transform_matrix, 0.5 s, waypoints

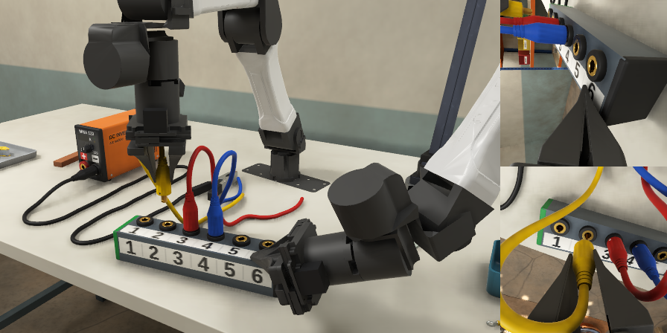R 438 -249 931, 4 1 -100, -72 69 -2, 21. L 427 -76 856, 30 -88 -36, -10 35 -93, 0. Camera 851 262 1179, -72 -60 -34, -64 77 0
right matrix: -0.693 -0.719 0.043 0.438 -0.720 0.694 0.014 -0.249 -0.040 -0.022 -0.999 0.931; gripper: 0.021
left matrix: -0.950 -0.097 0.296 0.427 -0.311 0.352 -0.883 -0.076 -0.018 -0.931 -0.365 0.856; gripper: 0.000

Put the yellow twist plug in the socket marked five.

right matrix: -0.685 -0.728 0.035 0.337 -0.728 0.686 0.013 -0.268 -0.033 -0.017 -0.999 0.951; gripper: 0.011
left matrix: -0.950 -0.108 0.292 0.428 -0.311 0.359 -0.880 -0.076 -0.010 -0.927 -0.375 0.856
